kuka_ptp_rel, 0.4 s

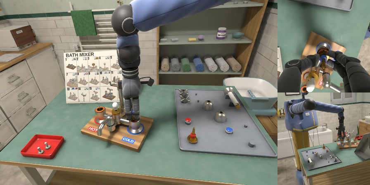R joints 101 22 -107 104 -75 6 16, 728 -20 118, 1 1 -100, -91 42 0, 19, tips 0 -22 176, 15 20 178, -15 20 178. Torso joints 709. Base. Camera 227 148 552, 78 -31 -54, -40 -92 -6

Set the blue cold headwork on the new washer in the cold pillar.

PTP_REL {A1 -2.49, A2 0.59, A3 3.53, A4 -0.51, A5 -3.17, A6 -1.37, A7 41.49}
GRIP(4.6)
